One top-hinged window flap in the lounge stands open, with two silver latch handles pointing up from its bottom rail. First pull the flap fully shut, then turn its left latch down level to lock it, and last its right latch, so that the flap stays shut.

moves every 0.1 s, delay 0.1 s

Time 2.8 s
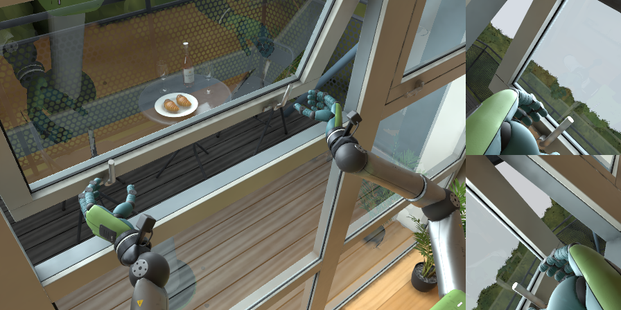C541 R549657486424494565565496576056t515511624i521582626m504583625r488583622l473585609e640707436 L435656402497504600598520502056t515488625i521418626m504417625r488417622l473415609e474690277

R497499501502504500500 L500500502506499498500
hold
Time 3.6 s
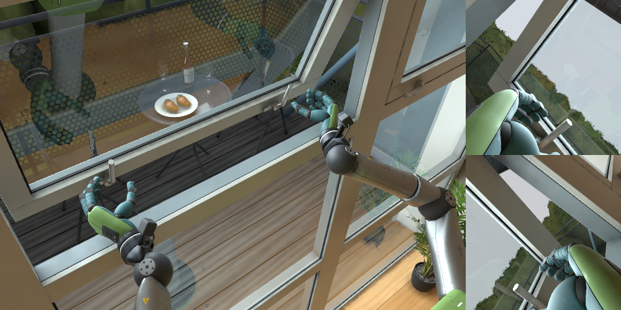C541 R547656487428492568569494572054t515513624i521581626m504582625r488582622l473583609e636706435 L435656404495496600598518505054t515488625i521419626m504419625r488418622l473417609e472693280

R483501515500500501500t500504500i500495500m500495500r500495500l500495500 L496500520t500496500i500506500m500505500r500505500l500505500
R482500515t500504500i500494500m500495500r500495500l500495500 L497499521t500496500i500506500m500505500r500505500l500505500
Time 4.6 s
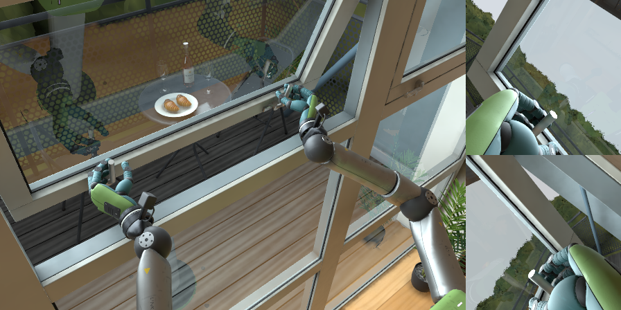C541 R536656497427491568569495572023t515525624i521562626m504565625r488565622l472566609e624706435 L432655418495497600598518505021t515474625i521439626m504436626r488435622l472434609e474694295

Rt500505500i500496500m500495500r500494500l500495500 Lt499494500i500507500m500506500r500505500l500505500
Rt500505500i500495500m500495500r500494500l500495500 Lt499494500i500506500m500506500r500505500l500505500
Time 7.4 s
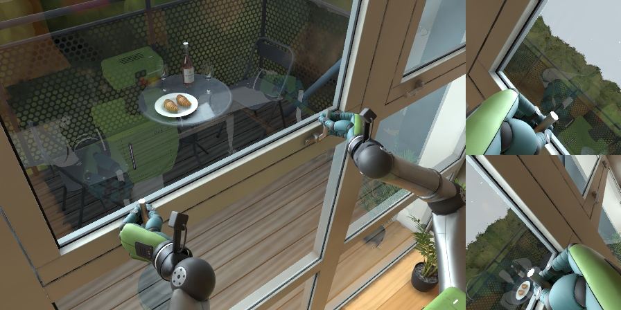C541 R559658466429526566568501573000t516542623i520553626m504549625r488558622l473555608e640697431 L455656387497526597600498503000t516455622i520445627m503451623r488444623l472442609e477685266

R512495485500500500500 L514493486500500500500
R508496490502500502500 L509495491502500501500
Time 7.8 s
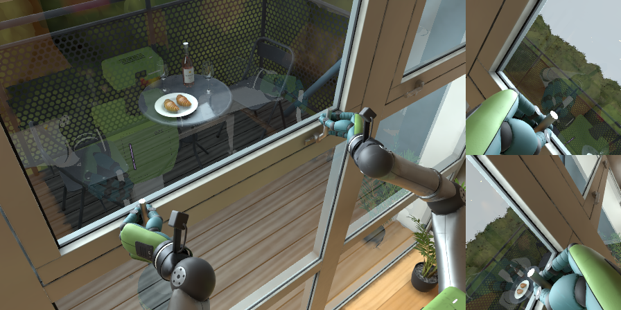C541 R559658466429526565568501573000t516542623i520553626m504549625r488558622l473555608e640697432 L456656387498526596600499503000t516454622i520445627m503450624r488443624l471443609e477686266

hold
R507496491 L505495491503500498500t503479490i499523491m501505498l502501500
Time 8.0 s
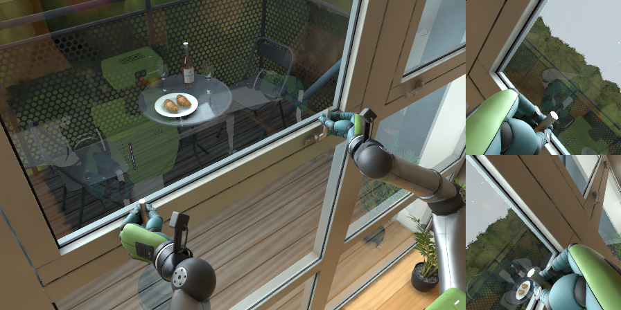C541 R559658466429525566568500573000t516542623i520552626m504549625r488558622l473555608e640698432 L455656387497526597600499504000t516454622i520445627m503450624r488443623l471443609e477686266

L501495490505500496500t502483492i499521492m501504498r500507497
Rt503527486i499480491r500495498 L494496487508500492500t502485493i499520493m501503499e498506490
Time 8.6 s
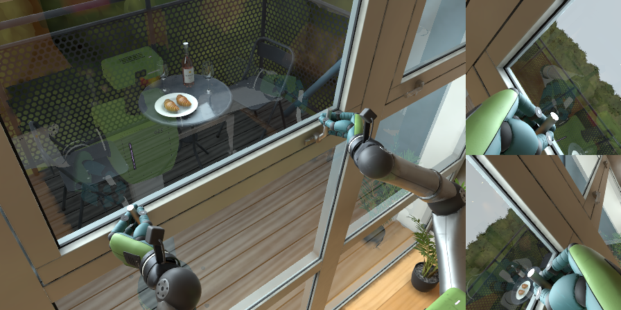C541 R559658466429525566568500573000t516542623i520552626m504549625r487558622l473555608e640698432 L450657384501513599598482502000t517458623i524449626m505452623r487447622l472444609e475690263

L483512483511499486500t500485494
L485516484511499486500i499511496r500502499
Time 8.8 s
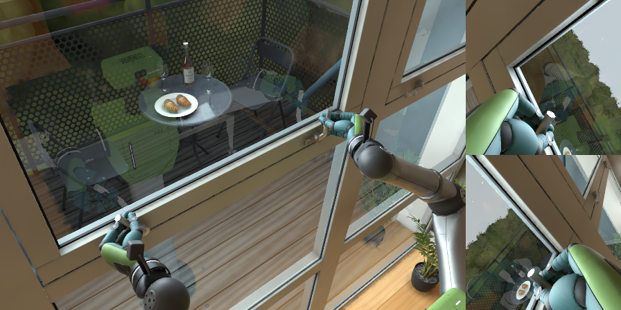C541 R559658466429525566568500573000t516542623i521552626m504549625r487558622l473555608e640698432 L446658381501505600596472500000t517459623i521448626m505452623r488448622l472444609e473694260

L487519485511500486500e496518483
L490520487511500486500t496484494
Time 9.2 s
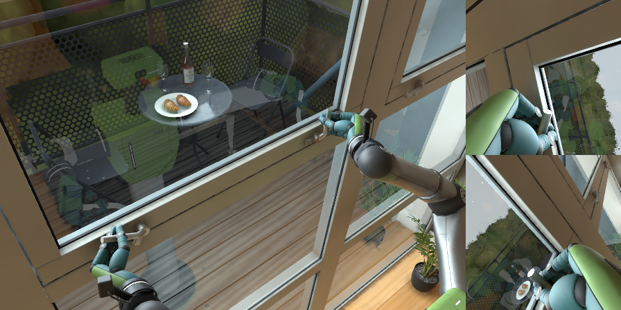C541 R559658466429525566568500573000t516542623i521552626m504549625r487558622l473555608e640698432 L440666377500486599586450493000t522461624i521447626m505452623r488450621l472444609e471703253

L497521493508500489500
L498516494505500492500t491482493i499510496
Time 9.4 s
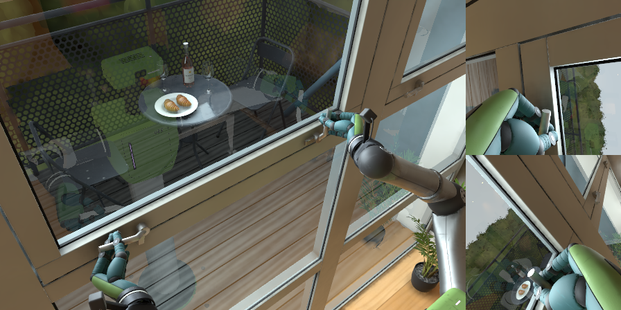C541 R559658466429525566568500573000t516542623i521552626m504549625r487558622l473555608e640698432 L440669376499480598583444490000t523462624i521448626m505452623r488450621l472444609e471705252

L499511495503499496500
Lt488481493i499509497
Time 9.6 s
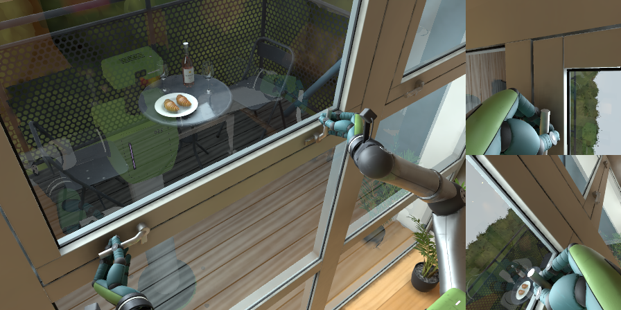C541 R559658466429525566568500573000t516542623i521552626m504549625r487558622l473555608e640698432 L439672376498476597578439487000t525463624i521448626m505452623r488450621l472444609e470707251

L500504495500499500500
hold
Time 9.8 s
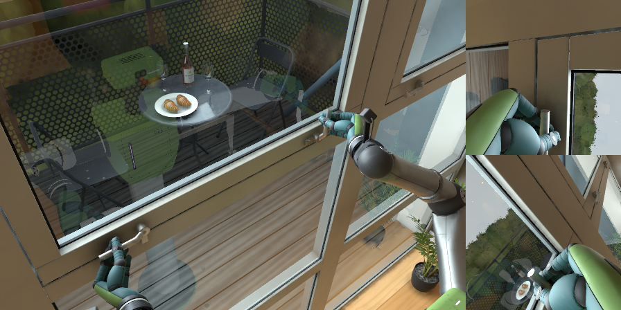C541 R559658466429525566568500573000t516542623i521552626m504549625r487558622l473555608e640698432 L439673376497474597578438486000t525463625i521448626m505452623r488450621l472444609e470708251

hold
R503496490503501498500t503526487i499481491 L500502495t491486495i500506498
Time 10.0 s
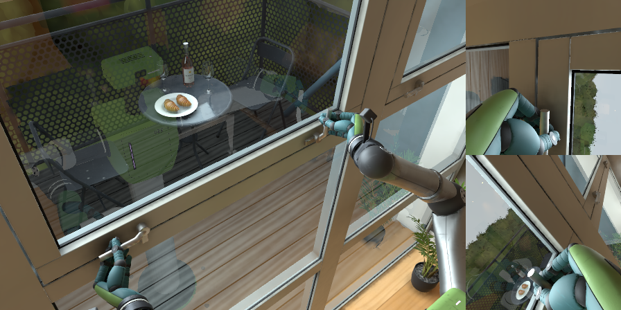C541 R559658466429525566568500573000t516542623i521552626m504549625r487558622l473555608e640698432 L439673376497474597577438486000t525463624i521448626m505452623r488450621l472444609e470708251

R500496488506501494500t503524489i499482493e502494497 L500500495t496495499i500502499
R495497486508500490500t502522490i499483493m500494497l500501500e501493496 Lt500501500i499500500m500499500r500499500
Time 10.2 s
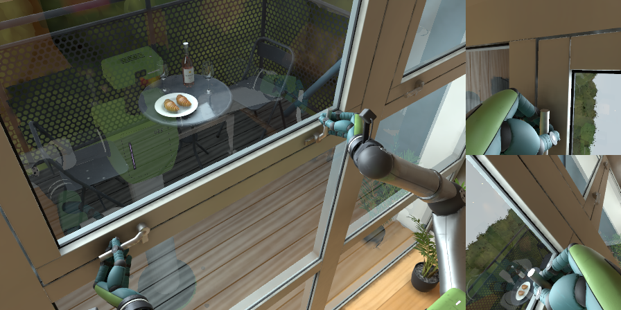C541 R558658466430525566568498573000t516543623i520552626m504549625r487558622l473555608e640697432 L439673375497474597577438486000t525463624i521447626m505452623r488450621l472444609e470708251

R492498486510500487500t502521490m500495497e498494497 L501499495t499501500i500499500m500498500r500498500l500498500
R490499485512500486500r501496498e497494497 L501498495t499501500i500498500m500497500r500497500l500497500
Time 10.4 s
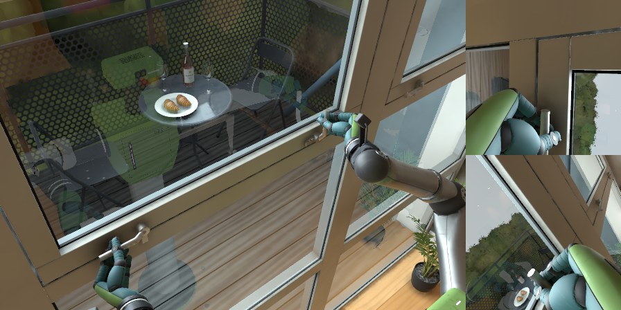C541 R556658464432527568568486572000t515541624i522554627m504548624r487557622l473556608e639695431 L439673375497475597577438486001t527465625i520447626m505452623r488449621l472444609e470708251

R490500487512500485500t503522490i497484493m501497498 L501497495t498501500i500495501m500497501r500497500l500497500
R490501488512500485500i497486494r500497499 L501498493499500501500t497504499i500493499m500493501r500493500l500494500
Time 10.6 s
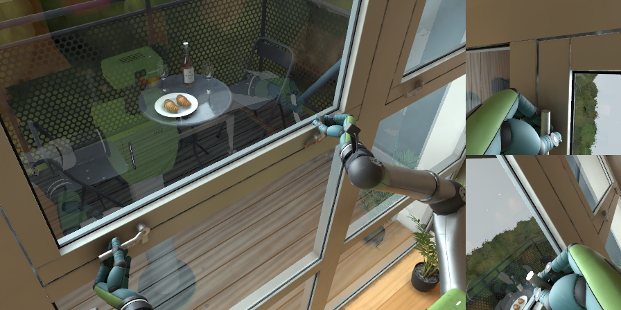C541 R554658463435528570566476571000t515540624i523552626m504548624r487557622l473556608e639695431 L439673375497475597577438487003t527466625i520446627m505450623r488448621l472442609e470708251

R489503488512500486500 L501499491498500503500t492511499i500484498m500488501r500489500l499490500
R488505488512499485500 L501501487497500505500t490515499i501482497m500485501r500485501l499488500
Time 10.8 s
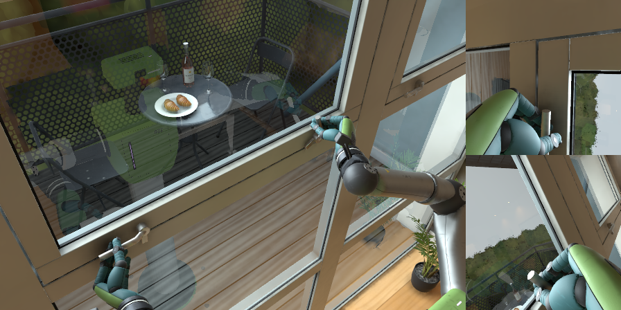C541 R552659461439530574561459567000t515542623i520552626m504549624r487558622l472557609e638694430 L439673374497476597578439487009t524468624i520442627m505446623r488443621l472438609e470708250

R488506488512499485500 L502502483495500507500t493510500i501489499m499487502r500490501l500492500
R489507489512500485500t504520492m500496498r501495498l502498500e501496498 L504502477493500509500t496503500i500498500r500494501l501496500
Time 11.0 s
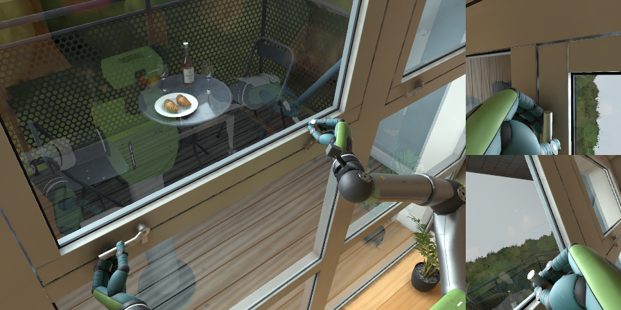C541 R550660460442530575557450565000t515542623i521551626m504549624r487558622l472558609e638694430 L439673372498478597580441488026t519476624i520432625m505438624r488436621l471432609e470709248

R489508489512499486500e501496498 L506503472492500511500t499497501i500502501
R489510489511499486500e502498499 L510503469491500512500t499496500m500499500
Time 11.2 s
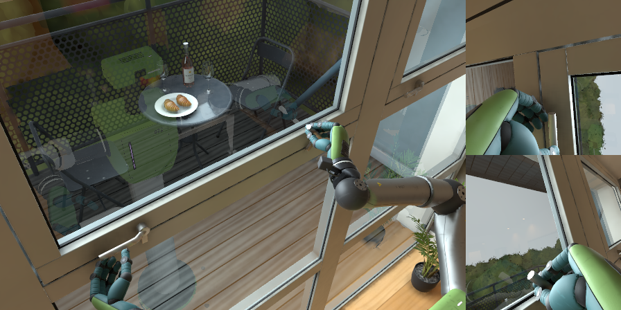C541 R549662459445530578551438559000t515542623i521551626m504549624r487558622l472559609e638693430 L441674367499483598584446491035t516480624i521428625m504431625r488431622l472428609e471710245

R490511490511499486500e501499499 L512503468491500512500r500499500
R490512490512499485500e502500500 L512502470492500511500
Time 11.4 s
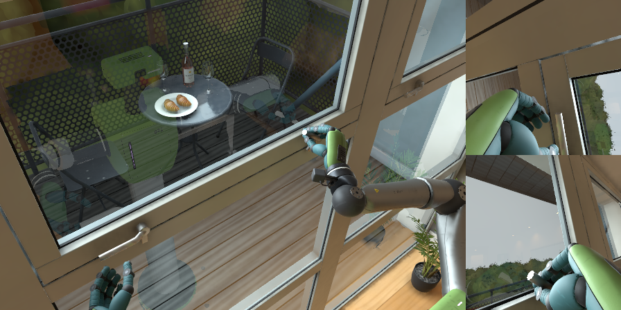C541 R547665457450529581541425552000t514542623i521551626m504549625r487559623l472560610e639693430 L444675359500491600590456496032t515477624i521430626m504430625r488430622l472428609e474714237

R491513491512499486500t505520491i499488495e503500500 L511501475493500509500
R492514491511499486500 L509500482495500506500
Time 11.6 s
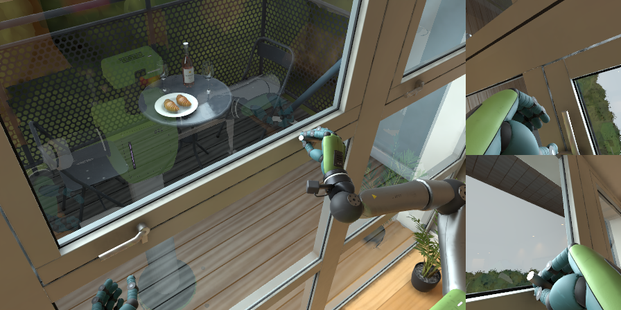C541 R546667457452528583534419547000t514542623i521551626m504549625r487559623l472560610e640693430 L446676354501495600592461498031t515476624i521430626m504430625r488430622l472428609e475715235

R492515492511499486500 L505501489497500503500
R493516493511499485500 L502501494
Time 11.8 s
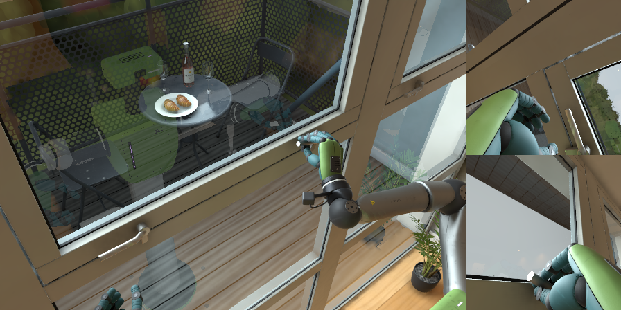C541 R545669456455526586525412540000t514542623i522551626m504550625r487560623l473561610e641693430 L448676350500500600594466499031t515476624i521430626m504430625r488430622l472428609e476717233

R494516493510499486500 L500500498
R495515494509498488500e507501500
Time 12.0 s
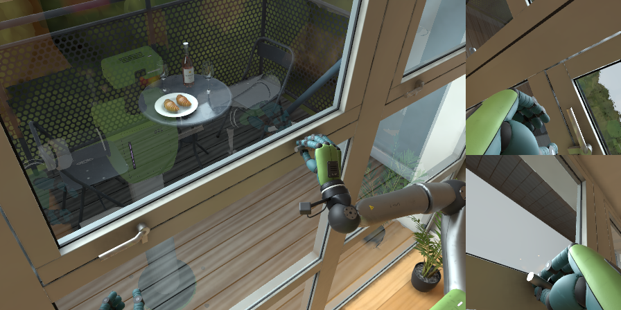C541 R544672456459523588514406531000t514542623i523551626m504550625r487560623l473561610e642694430 L449676349500501600594467500031t515476624i521430626m504430625r488430622l472428609e476717232

R495514495508498489500t506519491r501492497l502494498
R496512495505498492500
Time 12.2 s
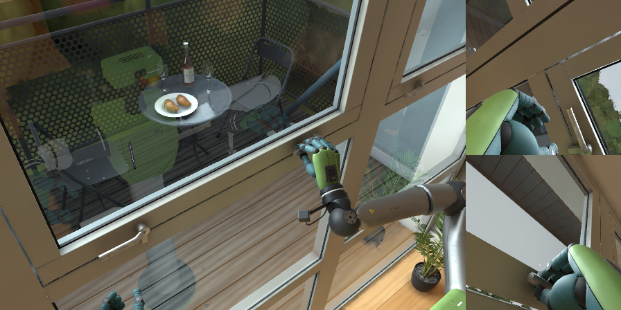C541 R544674455461521590504403524000t514542623i523551626m504550625r487561623l473562610e644694430 L449676349501501600594467500031t515476624i521430626m504430625r488430622l472428609e476717232

R496511495503498496500t503518492i497485494r501494498l500497499
R496510495501499498500
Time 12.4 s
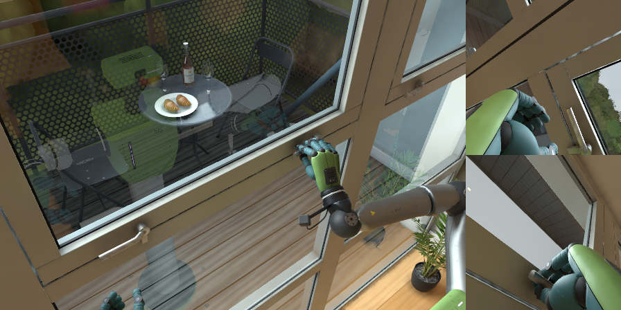C541 R544675455462519590498402519000t516545622i523553626m504551625r487561623l472561609e646695430 L449676349501501600594467500031t515476624i521430626m504430625r488430622l472428609e476717232

hold
hold
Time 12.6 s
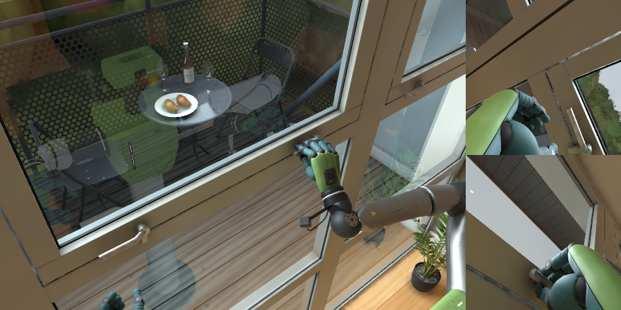C541 R544676455462518591497402518000t516546622i525555627m504551625r487561623l472562609e646695430 L449676349501501600594467500031t515476624i521430626m504430625r488430622l472428609e476717232

R496507495t501511495i495486495m500495498r500495498l501498500
R496506495t500504498i498495498m500498499r500498499l500499500
R497506495t500499500i501500500m500501500r500501500l500501500
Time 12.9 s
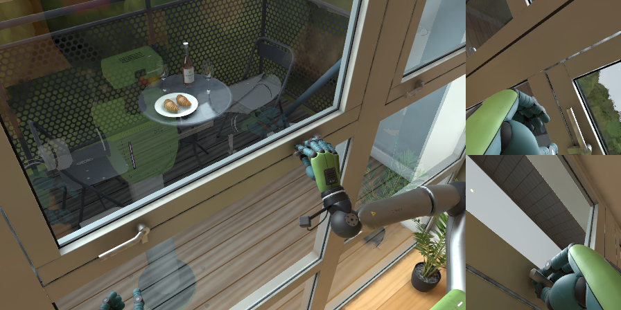C541 R544676455462518591497402518000t515546622i524556627m503551626r487561623l471562610e646695430 L449676349501501600594467500031t515476624i521430626m504430625r488430622l472428609e476717232

R497505495t501499500i501501500
R498503496t500498500i501500499m500501499r501501500l501501500
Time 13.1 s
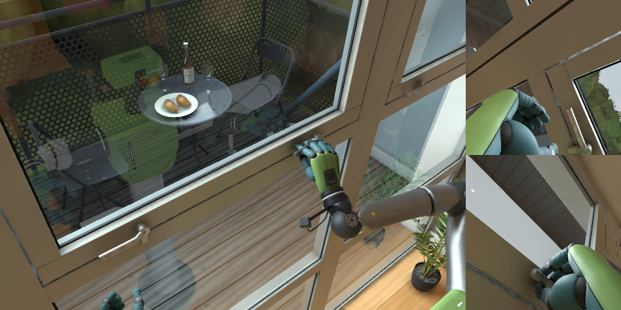C541 R544676455462519590496402519000t515545622i526558628m503554627r487564624l470564610e646695430 L449676349501501600594467500031t515476624i521430626m504430625r488430622l472428609e476717232

R498502496t500497500i500500499m500500499r501501499l501502500
R500501495499500501500t500493501i500505499m501505499r500504499l501503499
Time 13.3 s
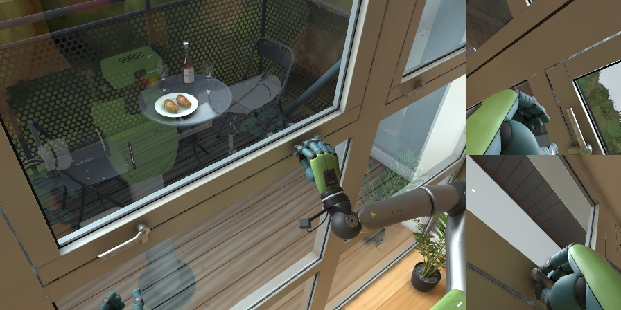C541 R544676454461519590496402519000t515544622i526559627m503556627r487565624l470565610e646695430 L448676349501501600594467500031t515476624i521430626m504430625r488430622l472428609e476717232

R502500493498500502500t500485502i498511499m501507497r500507498l502508499
R505498489497500504500t500480502i497515498m501514498r500511497l502514499 L500500499
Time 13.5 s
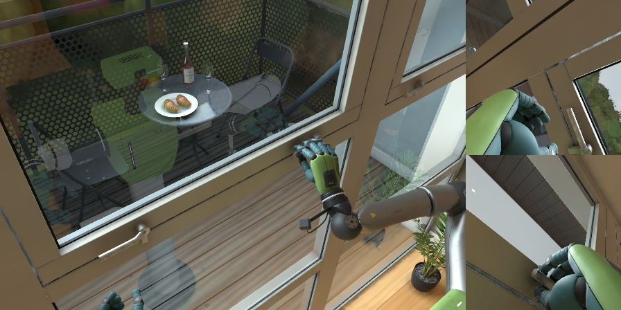C541 R544677453461520590497402520011t515537623i525564626m504562626r487571623l471568609e646695430 L448676349501501600594467500031t515476624i521430626m504430625r488430622l472428609e476717232

R508497484496500507500t500480501i498513499m501518498r501509498l501512500e498495498
R512496478494500510500t500488501i497507500m501514497r500508499e497493497
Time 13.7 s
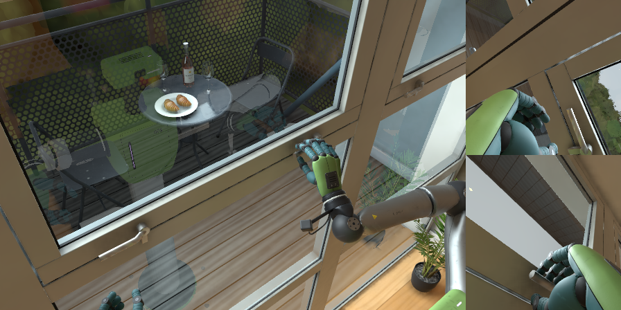C541 R545676450460521589502403523034t515524624i523574625m504573625r488577621l472579609e645694429 L448676348501501600594467500031t515476624i521430626m504430625r488430622l472428609e476717232

R514496475492500511500t500495500i498502500m500506499r500501500l500501500e496494497
R516496473490500512500m499498501r500497501l500498500e495494498
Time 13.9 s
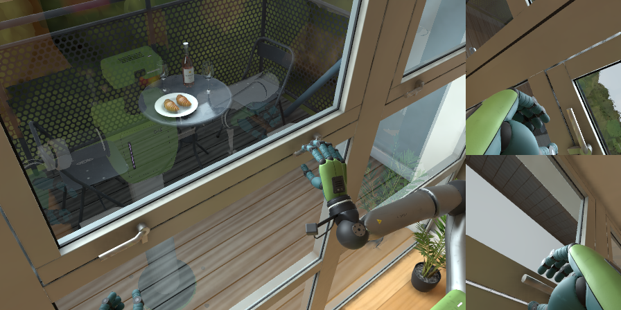C541 R547675446458522588508404527044t515519624i522576625m505580624r488580621l472580609e645693429 L448676348501501600594467500031t515476624i521430626m504430625r488430622l472428609e476717232

R517497473491500512500m499495502r500496501e495494497
R517498474492500511500i500499500r500497500e496494497
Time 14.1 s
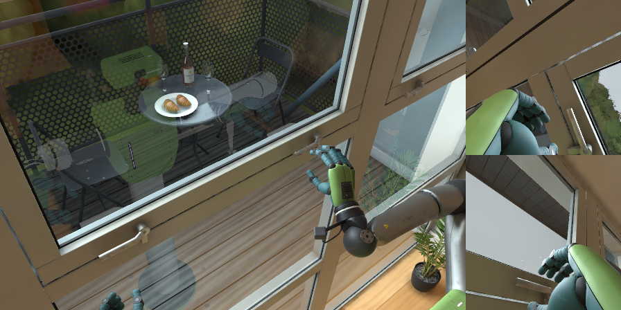C541 R551674440456524587517408534043t515519624i521576625m504578625r488578622l472579609e644692428 L448676348501501600594467500031t515476624i521430626m504430625r488430622l472428609e476717232

R516498477493500509500e496494497
R511499484495501506500
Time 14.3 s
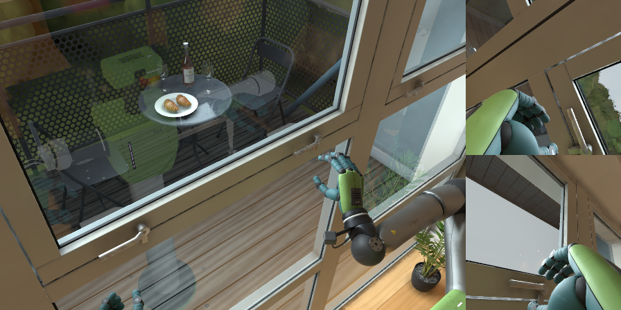C541 R555674434454525585524411539041t515519624i521575625m504576626r488576622l472578609e643691428 L448676348501501600594467500031t515476624i521430626m504430625r488430622l472428609e476717232

R507499490497501503500
R503499496498500501500
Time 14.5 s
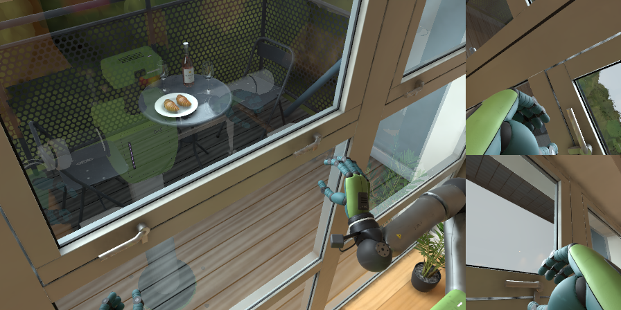C541 R557674431453526585528414542041t515519624i521575625m504575626r488576621l472578609e643690427 L448676348501501600594467500031t515476624i521430626m504430625r488430622l472428609e476717232

R501500499
hold
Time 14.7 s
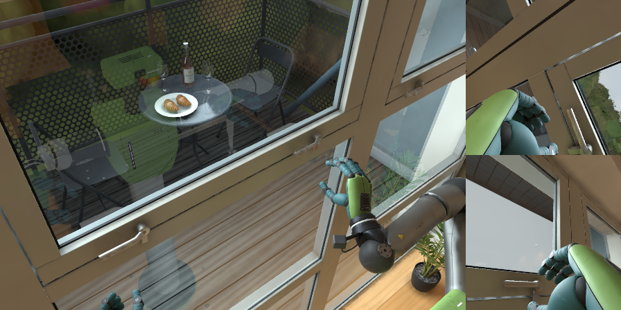C541 R557674430453527584528414543041t515519624i521575625m504575626r488576621l472578609e642690427 L448676348501501600594467500031t515476624i521430626m504430625r488430622l472428609e476717232

hold
hold
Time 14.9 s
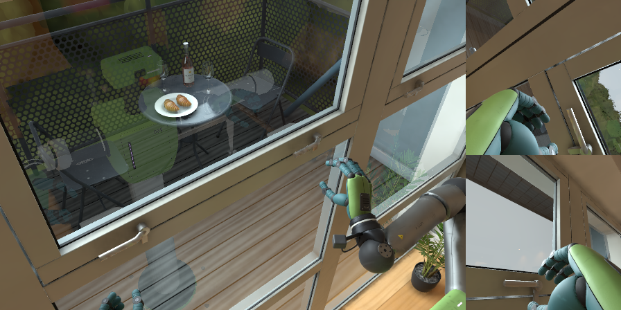C541 R557674430453527584528414543041t515519624i521575625m504575626r488576621l472578609e642690427 L448676348501501600594467500031t515476624i521430626m504430625r488430622l472428609e476717232

hold
hold
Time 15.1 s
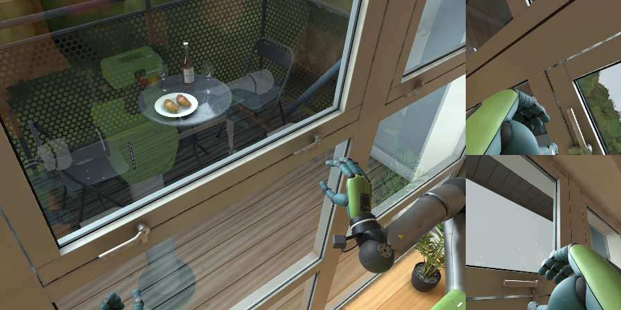C541 R557674430453527584528414543041t515519624i521575625m504575626r488576621l472578609e642690427 L448676348501501600594467500031t515476624i521430626m504430625r488430622l472428609e476717232

hold
hold
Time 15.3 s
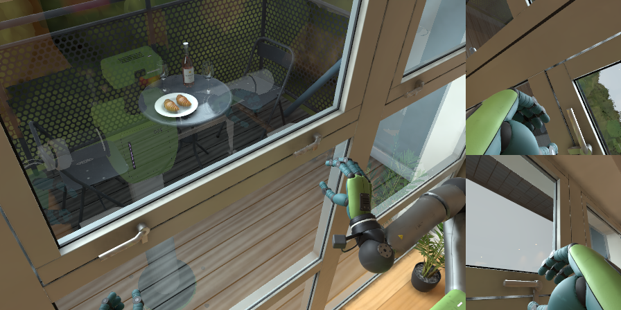C541 R557674430453527584528414543041t515519624i521575625m504575626r488576621l472578609e642690427 L448676348501501600594467500031t515476624i521430626m504430625r488430622l472428609e476717232

hold
hold
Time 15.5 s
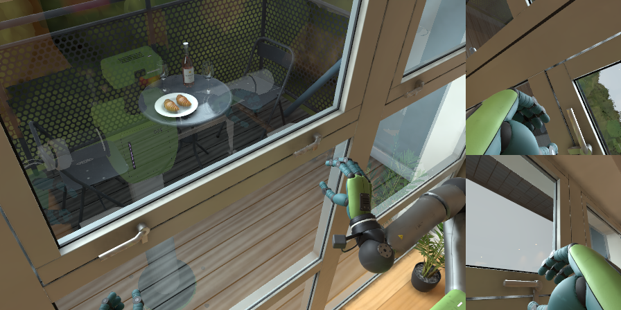C541 R557674430453527584528414543041t515519624i521575625m504575626r488576621l472578609e642690427 L448676348501501600594467500031t515476624i521430626m504430625r488430622l472428609e476717232

done
